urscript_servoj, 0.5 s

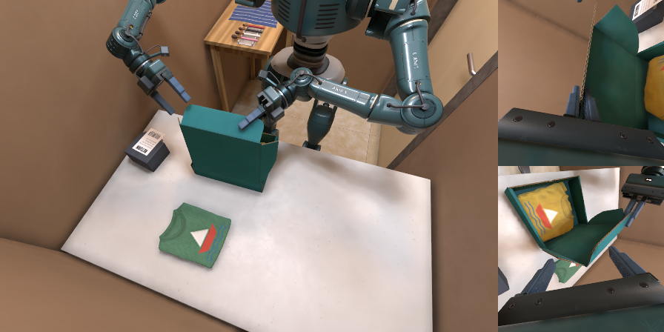R joints 79 66 -81 92 -53 66 12, 491 -243 309, 9 71 -70, -12 70 70, 100. L joints 66 31 -94 124 -10 -67 5, 474 -26 303, 85 -46 -25, -30 -3 -95, 7. Torso joints 509. Base. Camera 835 209 832, -42 -26 -87, -47 88 -4
servoj([1.3834, 1.1464, -1.4174, 1.6013, -0.9328, 1.1556, 0.2073]) # right
rq_move(24) # right
servoj([1.1567, 0.5361, -1.6363, 2.1686, -0.1816, -1.1639, 0.0800]) # left
rq_move(238) # left
set_torso([0.509])
set_base([0.000, 0.000, 0.0000])

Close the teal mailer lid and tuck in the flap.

servoj([1.3835, 1.1451, -1.4175, 1.5995, -0.9329, 1.1564, 0.2073]) # right
servoj([1.1316, 0.5350, -1.6590, 2.1557, -0.2766, -1.1623, 0.0837]) # left
set_base([0.000, 0.000, 0.0005])
